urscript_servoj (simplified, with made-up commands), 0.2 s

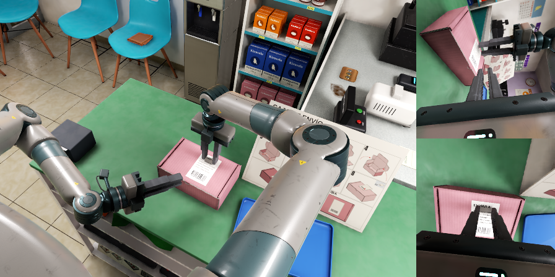R joints 91 14 -108 83 -87 72 71, 650 -21 96, 0 0 -100, -5 -100 0, 30. L joints 56 36 -113 135 -41 -74 5, 501 15 128, 83 -53 -19, 16 -10 98, 12. Torso joints 838. Base. Camera 83 -267 888, 60 27 -75, 47 -88 6
right: servoj([1.5882, 0.2371, -1.8918, 1.4416, -1.5171, 1.2507, 1.2394])
right: rq_move(195)
left: servoj([0.9741, 0.6366, -1.9736, 2.3492, -0.7242, -1.2977, 0.0842])
left: rq_move(231)
set_torso([0.838])
set_base([0.000, 0.000, 0.0000])

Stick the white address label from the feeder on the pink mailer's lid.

right: servoj([1.5925, 0.2609, -1.9078, 1.5663, -1.5520, 1.2324, 1.3432])
left: servoj([0.9664, 0.6358, -1.9809, 2.4290, -0.7262, -1.3621, 0.0324])
set_base([0.000, 0.000, -0.0003])
